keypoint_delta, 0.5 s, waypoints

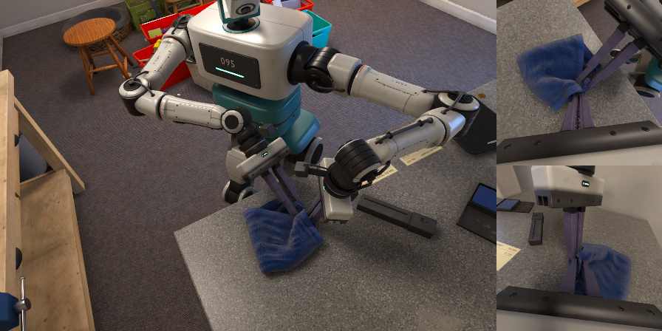R 41 694 454, 50 61 -61, -78 0 -63, 13. L 81 705 434, -24 96 17, 3 -17 99, 4. Camera 741, -8 75 65, 99 11 0

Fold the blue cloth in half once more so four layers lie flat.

R492498505503500502496500496 L500500500500499504499501496
